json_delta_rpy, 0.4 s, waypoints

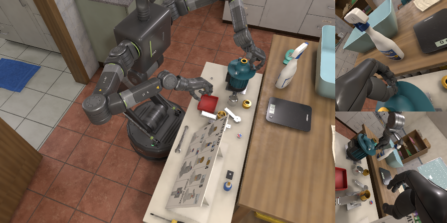R 435 -156 1064, 46 8 -88, 45 84 31, 35, tips 15 22 124, 23 72 126, 6 72 125, -10 40 66, -21 39 59. L 560 229 974, 0 0 -100, -85 -53 0, 6, tips 16 -36 124, 23 -56 125, 7 -56 125, -10 -40 63, -21 -39 56. Base. Camera 708 -831 1976, -33 46 -82, 85 53 -4

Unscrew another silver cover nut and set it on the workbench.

{"right": {"position": {"x": 0.0, "y": -0.6, "z": -0.7}, "rotation": {"roll": -0.2, "pitch": -0.2, "yaw": 0.0}, "thumb": {"thumb_x": 0.1, "thumb_y": -1.1, "thumb_z": 0.1}, "index": {"index_x": 0.5, "index_y": 0.2, "index_z": -0.5}, "middle": {"middle_x": 0.0, "middle_y": 0.5, "middle_z": 0.1}, "ring": {"ring_x": -0.8, "ring_y": 0.1, "ring_z": -0.4}, "little": {"little_x": -0.2, "little_y": -0.7, "little_z": 0.1}}, "left": {"position": {"x": 0.0, "y": 0.0, "z": 2.0}, "rotation": {"roll": -0.1, "pitch": -0.1, "yaw": 0.2}, "grip": 0.00, "thumb": {"thumb_x": 0.7, "thumb_y": -15.6, "thumb_z": -5.5}, "index": {"index_x": -1.4, "index_y": 5.7, "index_z": -2.2}, "middle": {"middle_x": -0.6, "middle_y": 7.6, "middle_z": -3.7}, "ring": {"ring_x": 0.0, "ring_y": -0.1, "ring_z": -4.0}, "little": {"little_x": 0.2, "little_y": -0.6, "little_z": -3.4}}, "base": {"forward": 0.2, "left": -0.4, "turn_left": 0.0}}
